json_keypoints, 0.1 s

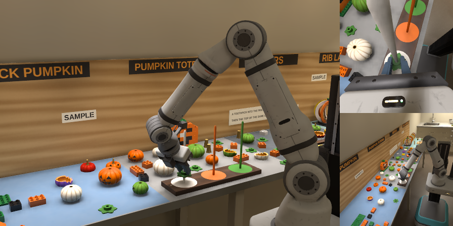R 194 -391 865, -58 -22 -78, -36 93 1, 22. Base. Camera 867 585 1334, -52 -83 -22, -85 53 1
{"arm": {"points": [264.0, -364.0, 959.4, 201.8, -410.0, 865.4, 186.7, -371.2, 865.6]}, "base": [0.0, 0.0, 0.000]}

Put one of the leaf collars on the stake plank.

{"arm": {"points": [264.1, -363.4, 938.3, 201.4, -407.3, 844.1, 188.0, -373.0, 844.2]}}
